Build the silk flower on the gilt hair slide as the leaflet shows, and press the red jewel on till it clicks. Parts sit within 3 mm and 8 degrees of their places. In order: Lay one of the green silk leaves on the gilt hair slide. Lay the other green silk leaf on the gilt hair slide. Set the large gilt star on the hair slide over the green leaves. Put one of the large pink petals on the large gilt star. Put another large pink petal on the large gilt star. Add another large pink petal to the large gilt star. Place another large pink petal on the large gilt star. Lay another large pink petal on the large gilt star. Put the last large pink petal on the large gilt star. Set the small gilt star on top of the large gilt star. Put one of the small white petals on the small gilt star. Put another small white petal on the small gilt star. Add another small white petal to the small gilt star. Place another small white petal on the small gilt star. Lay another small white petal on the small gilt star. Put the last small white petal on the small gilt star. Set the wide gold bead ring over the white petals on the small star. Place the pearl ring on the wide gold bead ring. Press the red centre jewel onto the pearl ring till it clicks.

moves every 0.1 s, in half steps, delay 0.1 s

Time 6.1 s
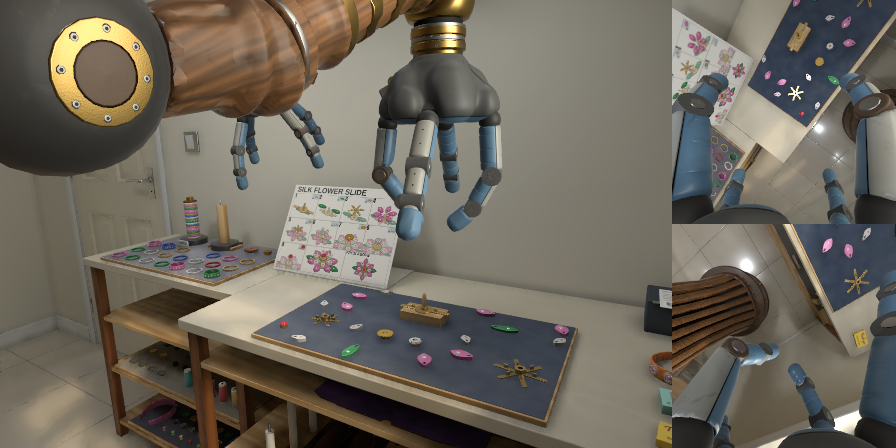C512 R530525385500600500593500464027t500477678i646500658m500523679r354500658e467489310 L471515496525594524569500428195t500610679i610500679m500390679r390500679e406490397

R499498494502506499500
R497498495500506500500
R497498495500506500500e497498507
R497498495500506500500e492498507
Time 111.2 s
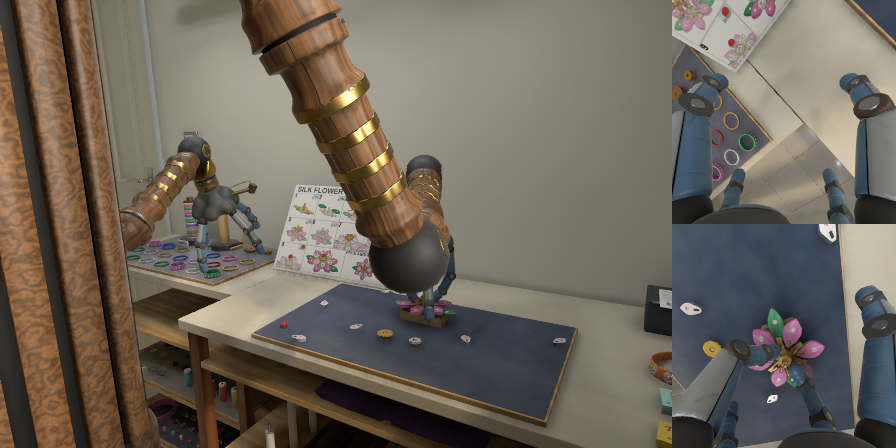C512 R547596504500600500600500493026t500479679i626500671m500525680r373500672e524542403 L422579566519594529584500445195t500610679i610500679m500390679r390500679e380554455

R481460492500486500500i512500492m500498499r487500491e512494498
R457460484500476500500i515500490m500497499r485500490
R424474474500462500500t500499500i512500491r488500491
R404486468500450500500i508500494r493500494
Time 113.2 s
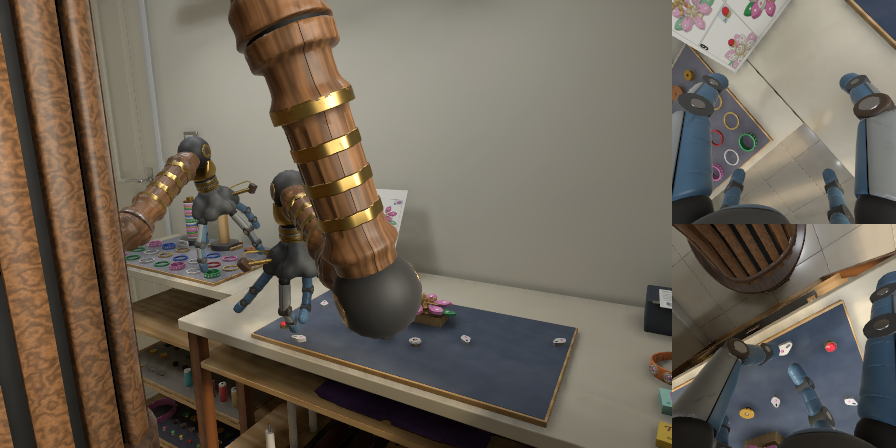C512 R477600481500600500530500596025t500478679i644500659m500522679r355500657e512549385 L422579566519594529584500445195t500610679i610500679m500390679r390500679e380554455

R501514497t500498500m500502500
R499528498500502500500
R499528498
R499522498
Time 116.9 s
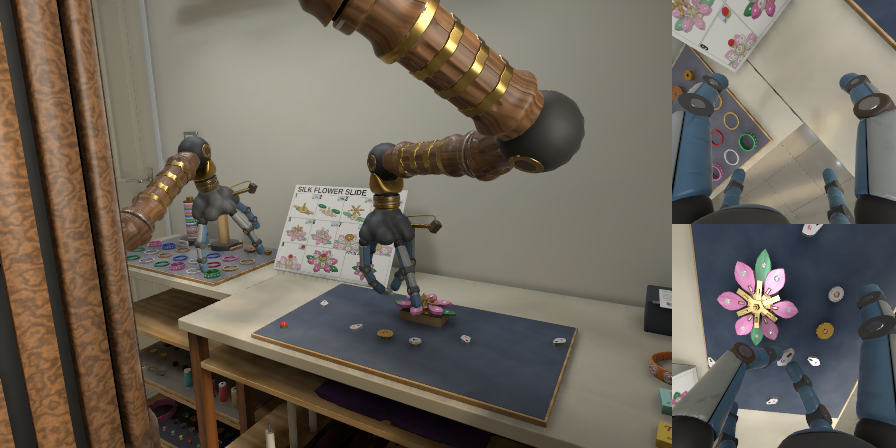C512 R531589504500600499413499450014t500484679i629500671m500517679r373500671e570499410 L422579566518594529584500445195t500610679i610500679m500390679r390500679e380554455

R558506524502430499500
R543510516502446499500
R524510509502466499500
R509506503502484499500
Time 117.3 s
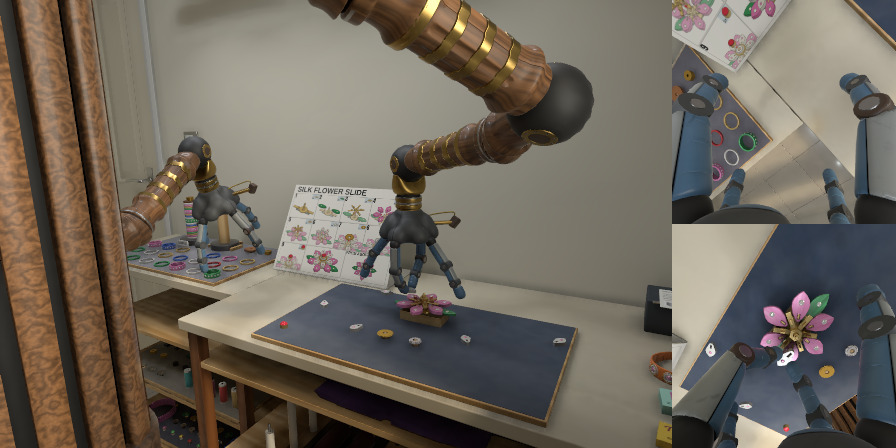C512 R540592508500600500439500420014t500484679i629500671m500517679r373500671e573493413 L422579566518594529584500445195t500610679i610500679m500390679r390500679e380554455

hold
hold
hold
hold
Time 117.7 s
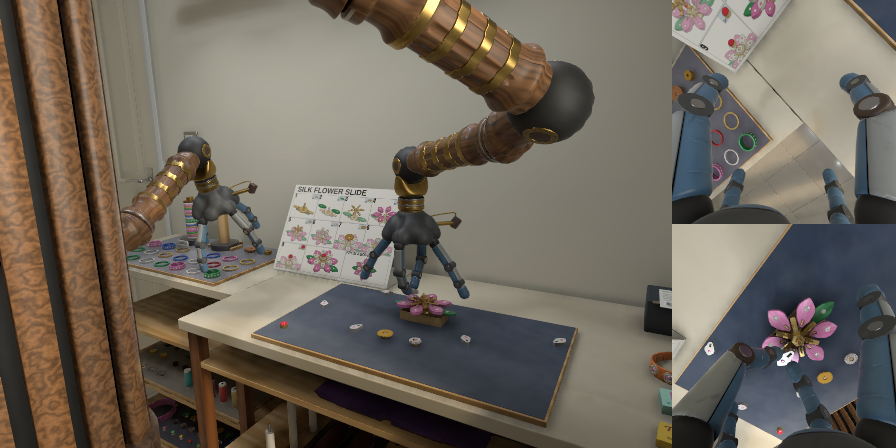C512 R541592508500600500443500418014t500484679i629500671m500517679r373500671e573493413 L422579566518594529584500445195t500610679i610500679m500390679r390500679e380554455

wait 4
R500504500
R502508499
R500508500500502500500
R500506500
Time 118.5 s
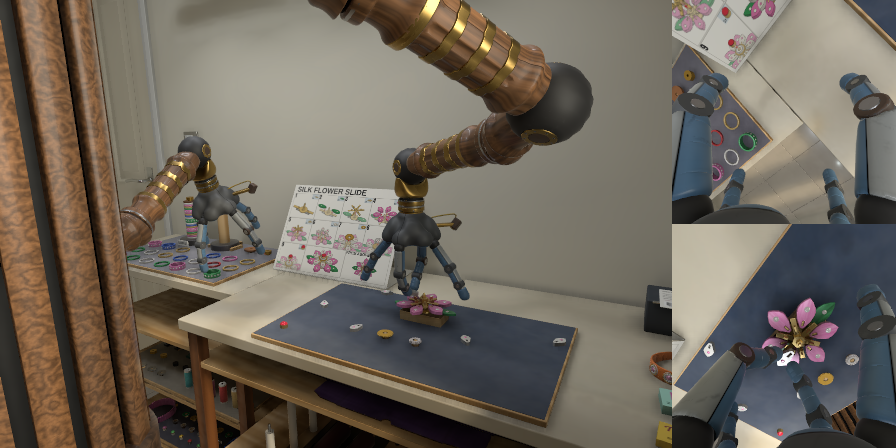C512 R541593508500600500443500418014t500484679i629500671m500517679r373500671e573493413 L422579566518594529584500445195t500610679i610500679m500390679r390500679e380554455

R499504498
R499502498
R497502499
R497504499
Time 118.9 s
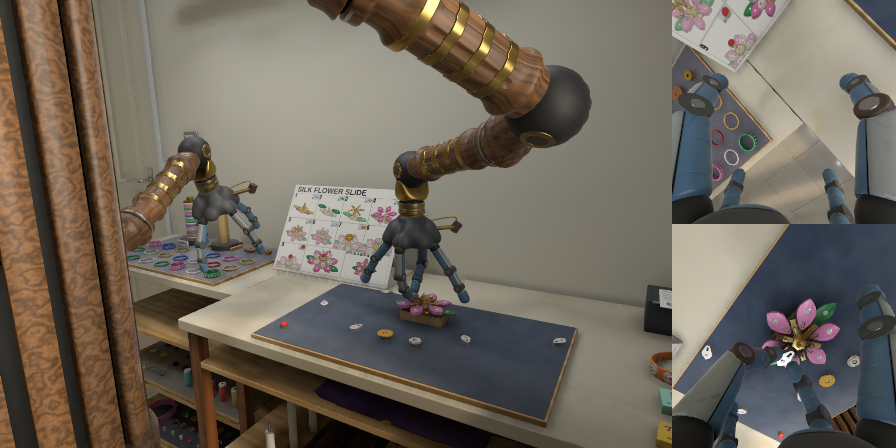C512 R541595508500600500442500419014t500484679i629500671m500517679r373500671e572494413 L422579566518594529584500445195t500610679i610500679m500390679r390500679e380554455

R499504498
R500502500
hold
hold
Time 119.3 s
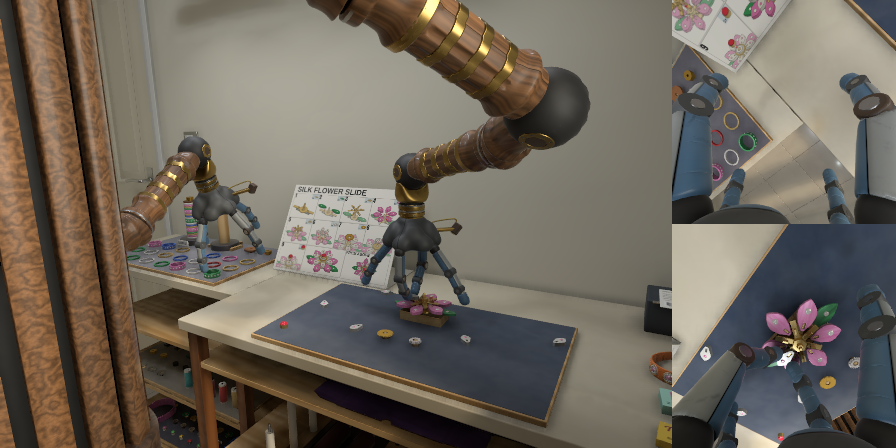C512 R541596508500600500442500419014t500484679i629500671m500517679r373500671e572495413 L422579566518594529584500445195t500610679i610500679m500390679r390500679e380554455

hold
hold
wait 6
Rt500503498
Rt500502499m500497499
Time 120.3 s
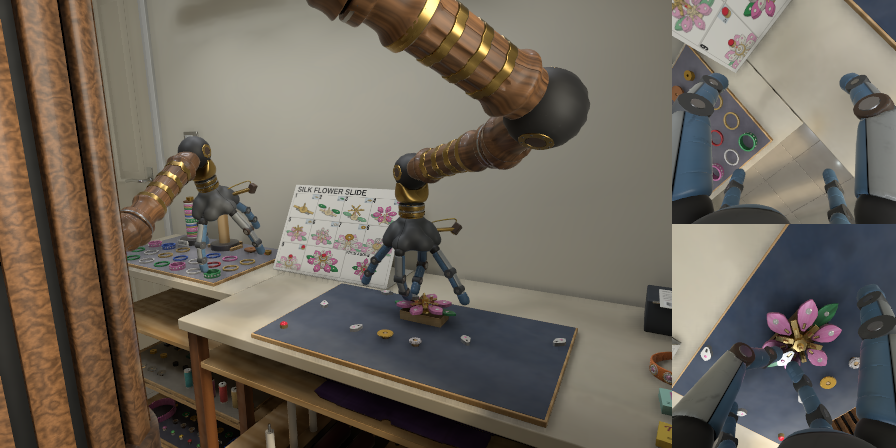C512 R541596509500600500442500419014t500484679i629500671m500517679r373500671e572495413 L422579566518594529584500445195t500610679i610500679m500390679r390500679e380554455

Rt500499500m500501500
Rt500499500
Rt500498500m500502500
Rt500498500m500502500
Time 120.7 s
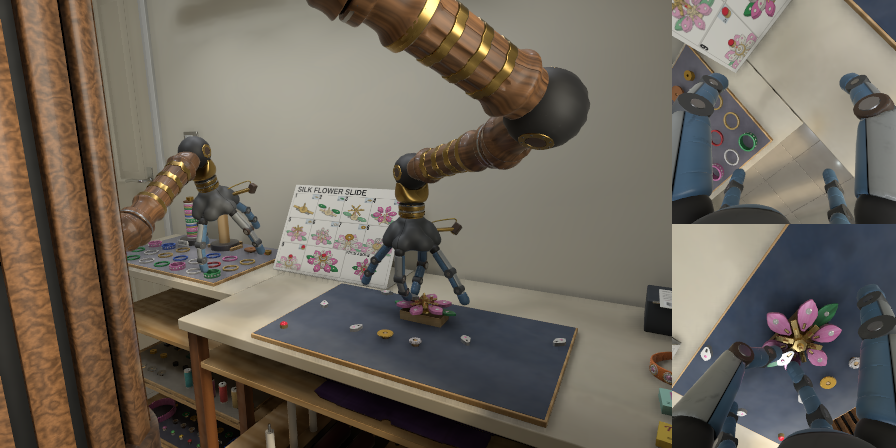C512 R541596509500600500442500419017t500482679i629500671m500519680r373500671e572495413 L422579566518594529584500445195t500610679i610500679m500390679r390500679e380554455

Rt500496500m500504500
Rt500497500i506500496r493500496
Ri512500492m500502499r487500491
Ri513500490r485500490
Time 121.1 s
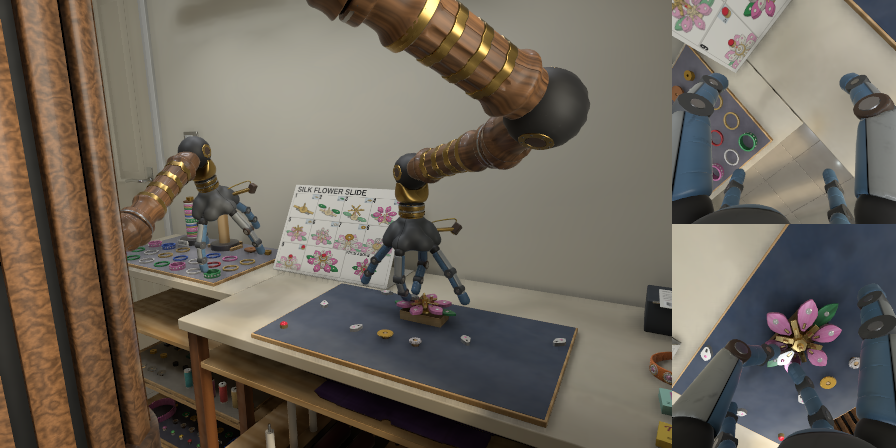C512 R541596509500600500442500419024t500479679i631500669m500522679r370500670e572495413 L422579566518594529584500445195t500610679i610500679m500390679r390500679e380554455

Ri511500491r488500491
R497490499i507500494r492500494
R497478499i505500496
R495472510500498500500r498500498e504480520
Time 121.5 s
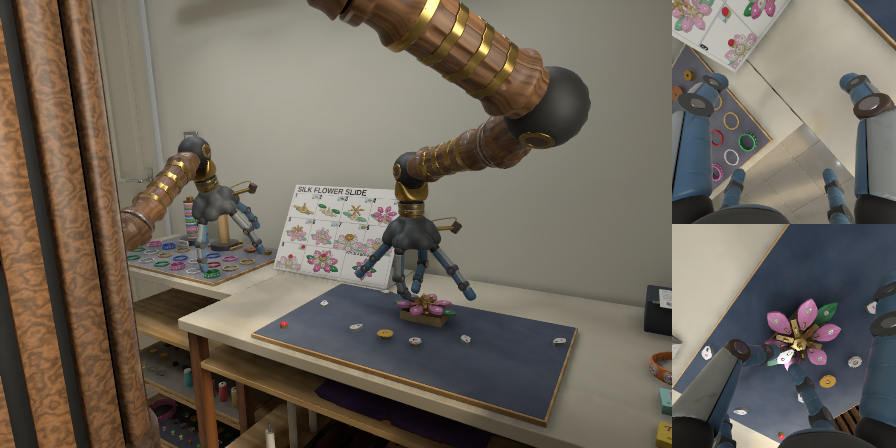C512 R541594509500600500442500419024t500479679i644500659m500522679r355500659e572495413 L422579566518594529584500445195t500610679i610500679m500390679r390500679e380554455

R490472528500494500500i501500499e496480539
R480482557498490501500
R472492584499488498500r497500497
R466498597499486498500
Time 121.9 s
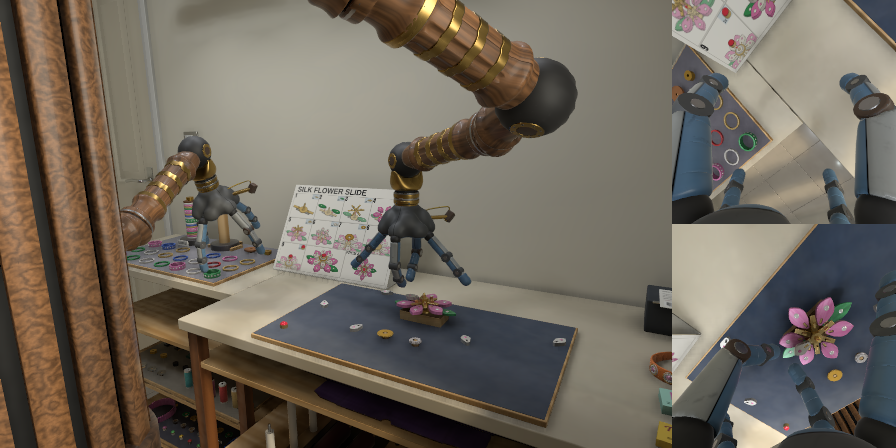C512 R538590521500600500448500415024t500479679i645500658m500522679r356500660e569491426 L422579566518594529584500446195t500610679i610500679m500390679r390500679e380554455

R466502597502484499500
R468516590502484499500
R474532582502486499500
R480540557504490499500
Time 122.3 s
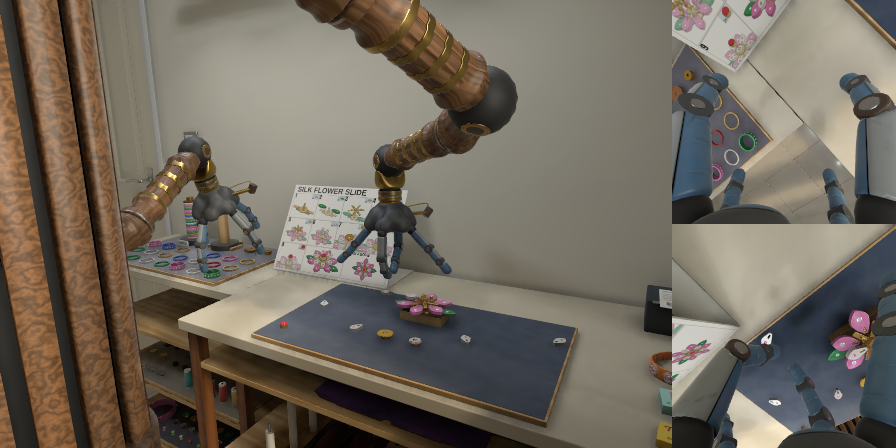C512 R531594542499600498458498409024t500479679i646500658m500522679r356500660e555491446 L422579566518594529584500446195t500610679i610500679m500390679r390500679e380554454

R490540526504494499500e462512533
R498528507
hold
R501500496
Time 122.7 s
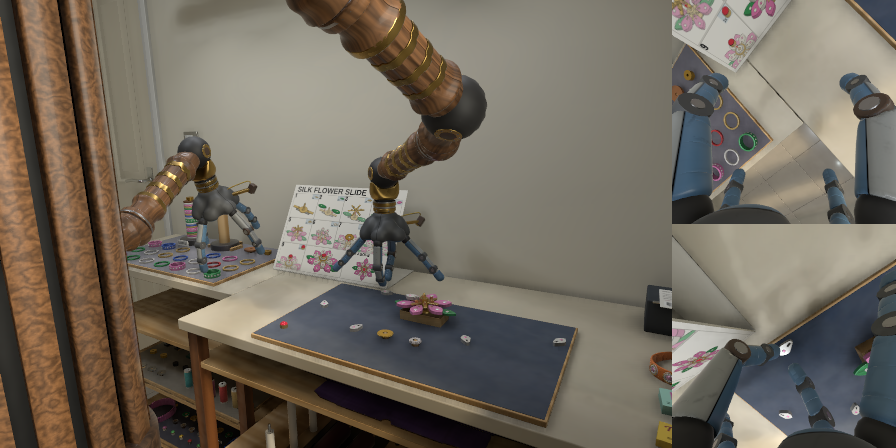C512 R529600546500600499461499408024t500479679i646500658m500522679r356500660e550493450 L422579566519594529584500445195t500610679i610500679m500390679r390500679e380554454

hold
hold
R499514498t500497500m500502500
R499528496
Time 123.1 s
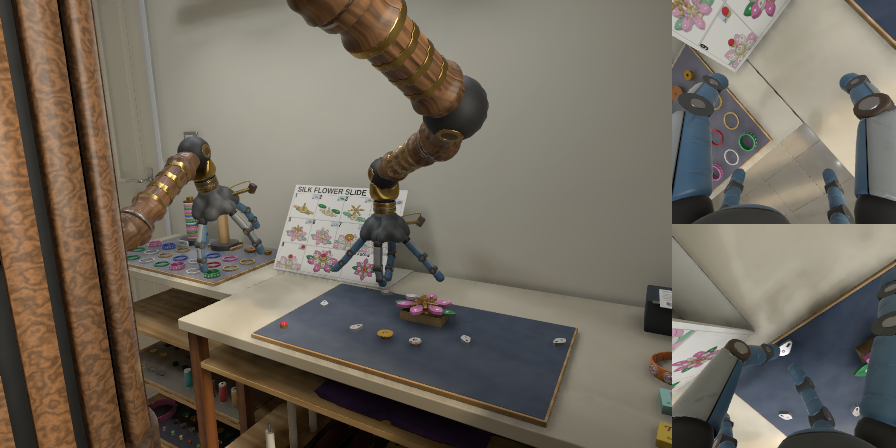C512 R530601546500600500461500408024t500479679i646500658m500522679r356500660e550493450 L422579566519594529584500445195t500610679i610500679m500390679r390500679e380554454

R499528496
R499520498
R499514498
R499506498
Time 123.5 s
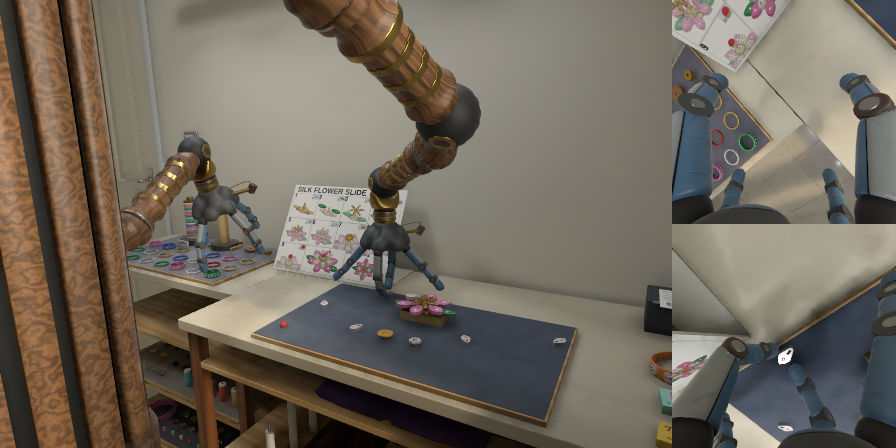C512 R529607546500600500461500408029t500476679i646500658m500524679r356500660e547496451 L422579566519594529584500445195t500610679i610500679m500390679r390500679e380554454

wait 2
Rt500503500m500498500r498500498
Rt500505500m500496500
Rt500505500m500496500
Rt500505500m500495500r497500497
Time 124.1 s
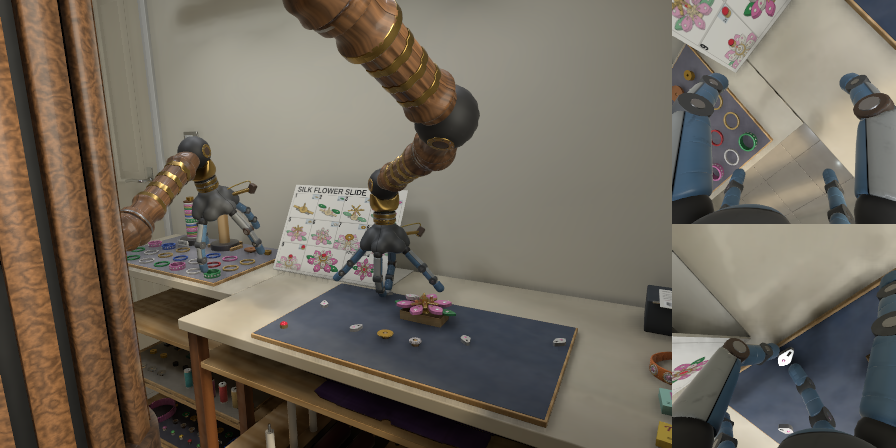C512 R529607546500600500461500408025t500478679i646500658m500523679r357500661e547496451 L422579566519594529584500445195t500610679i610500679m500390679r390500679e380554454

Rt500500499m500495500
R499500496t500500499m500495500
Rt500504498i498500501m500497498r497500497
Rt500506498i492500506m500496497r501500501
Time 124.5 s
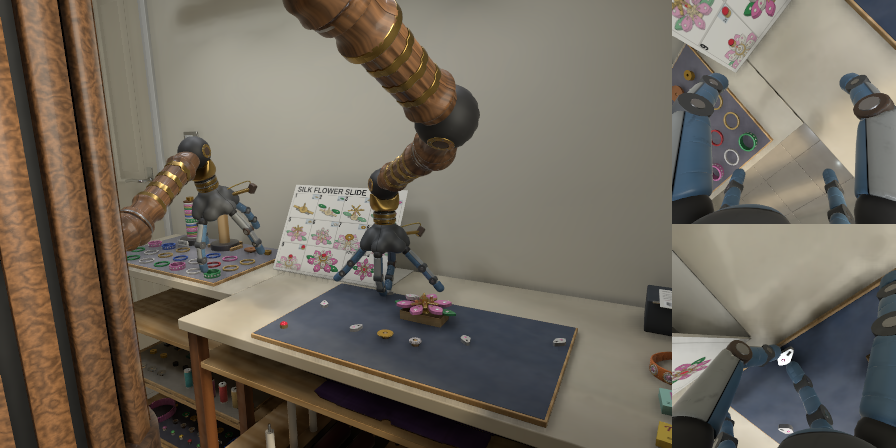C512 R529607546500600500461500408017t500480678i646500658m500517679r358500661e547496450 L422579566519594529584500445195t500610679i610500679m500390679r390500679e380554454

R501496497r503500502
R501476497500504500500t500504499i494500505m500496498r504500503
R502454493500512500500t500502499i495500504m500496498
R512436477500538500500i495500504m500497498r505500504e539478477
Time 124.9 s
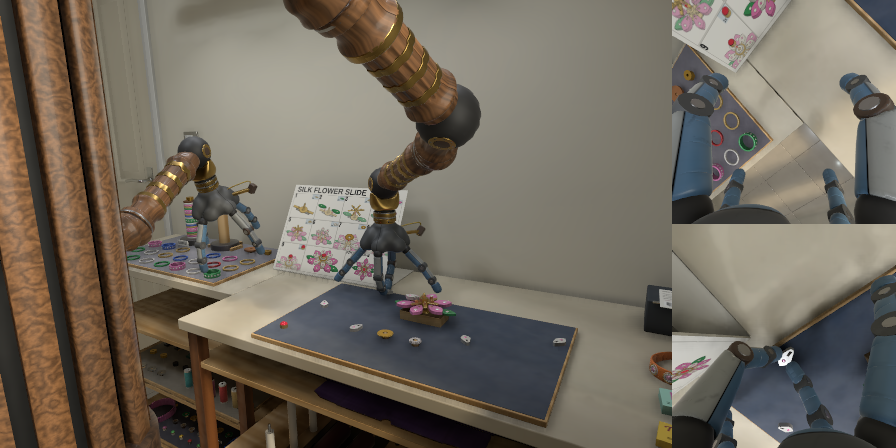C512 R530605546500600500459500409014t500483678i638500663m500517678r362500664e548496450 L422579566519594529584500445195t500610679i610500679m500390679r390500679e380554454

R522430457500562500500t500502499i495500504e551482461
R532446442500576500500i495500504m500497499e551496442
R539468431499582503500i497500502r500500499e542512434
R542486426499584503500e534524428
